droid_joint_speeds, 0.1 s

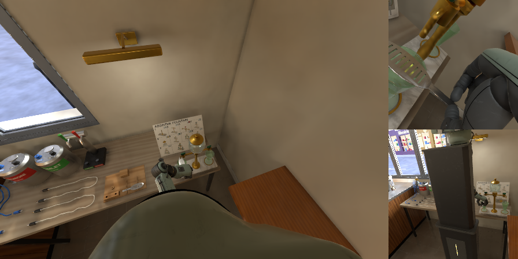R joints -11 -3 98 -41 -101 90, 443 -72 140, -7 -8 -99, 7 -100 7, 1, tips 23 40 129, 25 68 131, 8 52 84, -13 49 75. Torso joints 826. Base. Head -18 50. Camera 103 -24 1042, 61 -20 -77, -31 -95 0

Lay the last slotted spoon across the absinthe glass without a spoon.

[0.00, 0.00, 0.00, 0.00, 0.00, 0.00, 0.92, -0.005, -0.028, 0.000, -0.010, 0.047, 0.000, 0.000, 0.000, 0.020, 0.000, -0.005, 0.020, 0.000, 0.000, 0.000, 0.00, 0.00, 0.00]
